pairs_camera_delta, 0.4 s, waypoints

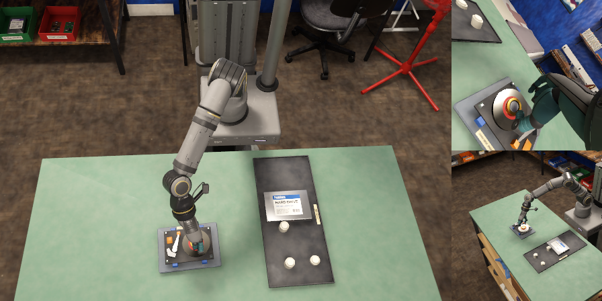R -88 265 1128, -3 50 87, 33 82 -46, 28, tips 13 11 91, 13 67 92, 5 36 62. Base. Camera 1190, 3 -50 -87

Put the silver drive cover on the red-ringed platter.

position x=+0 y=+0 z=+0 grip=+53 thumb thumb_x=+1 thumb_y=-32 thumb_z=+6 index index_x=+3 index_y=+38 index_z=+0 middle middle_x=-2 middle_y=+53 middle_z=+33 | base forward=+0 left=+0 turn_left=+0.0
